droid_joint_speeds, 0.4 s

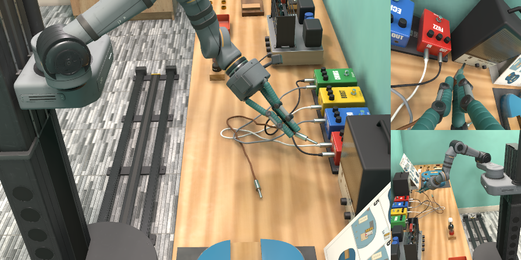R joints 68 -93 56 102 96 -55 79, 647 -128 109, 64 -50 -59, 46 -38 81, 9. Torso joints 798. Base. Camera 497 -1173 884, -7 80 -59, 100 4 -6

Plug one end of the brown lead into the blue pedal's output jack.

[0.25, -0.27, 0.03, 0.05, -0.88, 0.22, 0.16, 1.00, 0.000, 0.000, 0.000, 0.000]
